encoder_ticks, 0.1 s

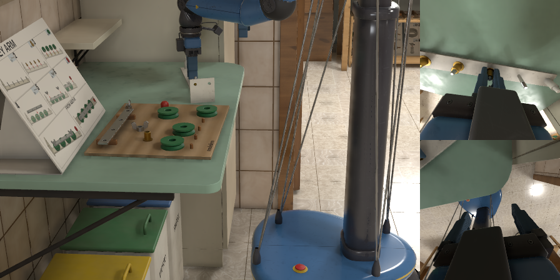R joints -11 -24 134 0 -110 14, 271 -177 130, 0 0 -100, -4 -100 0, 94. L joints -34 10 81 0 -92 48, 428 -17 27, 0 0 -100, 25 -97 0, 15. Torso joints 805. Base. Camera 176 1997 597, 9 -93 -36, -100 -9 -2
1919,1770,3570,2049,801,2203,94,1664,2165,2973,2049,1005,2595,15,805,0,0,2048

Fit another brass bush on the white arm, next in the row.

1919,1770,3570,2049,802,2203,94,1664,2165,2962,2049,1017,2595,9,805,0,0,2048
